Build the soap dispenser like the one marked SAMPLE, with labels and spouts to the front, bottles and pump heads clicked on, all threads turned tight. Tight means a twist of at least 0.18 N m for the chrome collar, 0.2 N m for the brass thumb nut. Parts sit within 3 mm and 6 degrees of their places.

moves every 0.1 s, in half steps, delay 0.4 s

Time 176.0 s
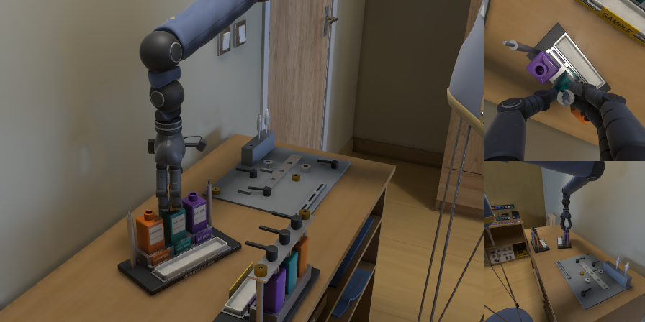C525 R460672554501600500496500400021t500477676i515517677m485524678e514556642

R496496499500472500500t500501500m500501500
R498496498500486502500
R500496498
Ri500497499
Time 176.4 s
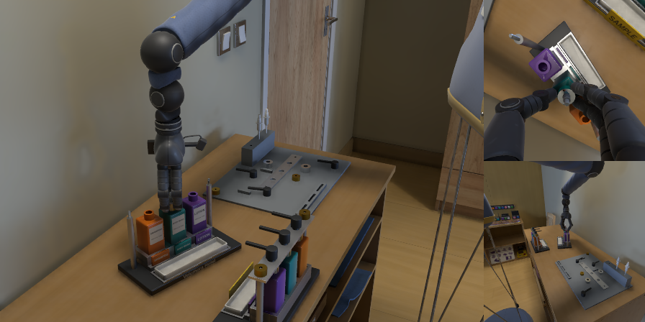C525 R460672554500600501508501400026t500475676i515521677m485526678e513552641

Rt500499501i500501500m500498500
Rt500503501m500494500
hold
R500496498500504500500t500504500m500498499e497496493
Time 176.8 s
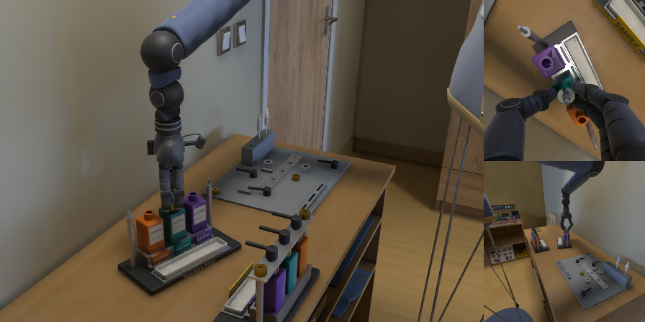C525 R459672554499600500517500402026t500476676i515522678m485527678e513551641

R502498498500508500500t500504498i500496499m500495498
R502498498502512500500t500513495i500489497m500489496
R502496498500516500500t500520491i500483494m500483494
R502496498500518500500t500522491i500482494m500482494
R502496498500518500500m500482494
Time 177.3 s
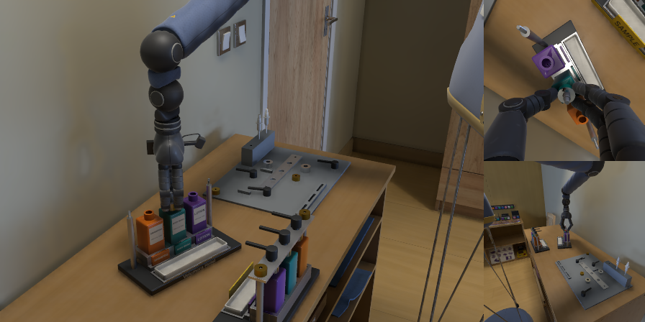C525 R459672554499600500515500401024t500477677i515523678m485524679e513550640

R500496498500518500500t500521491
R500496498500520500500e495494491
R500496498502516500500
R502498498500494500500e500512498
